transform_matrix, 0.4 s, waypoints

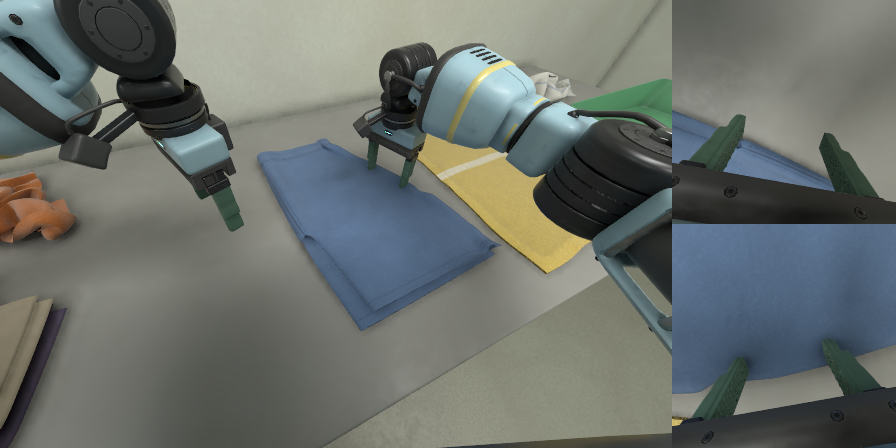R 688 -144 24, 1 1 -100, 75 66 1, 80. L 496 152 125, 0 0 -100, 74 67 0, 80. Base. Head -3 49. Camera 230 -4 377, 66 -3 -75, -5 -100 0
right matrix: -0.663 0.748 0.005 0.688 0.748 0.663 0.005 -0.144 0.001 0.007 -1.000 0.024; gripper: 0.080
left matrix: -0.670 0.742 0.000 0.496 0.742 0.670 -0.001 0.152 0.000 -0.001 -1.000 0.125; gripper: 0.080
base: 0.000 0.000 0.000
head: -0.051 0.852

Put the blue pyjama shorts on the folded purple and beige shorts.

right matrix: -0.488 0.873 0.001 0.649 0.873 0.488 0.006 -0.161 0.004 0.004 -1.000 0.045
left matrix: -0.465 0.885 -0.001 0.546 0.885 0.465 0.002 0.031 0.003 0.000 -1.000 0.070
head: -0.049 0.852
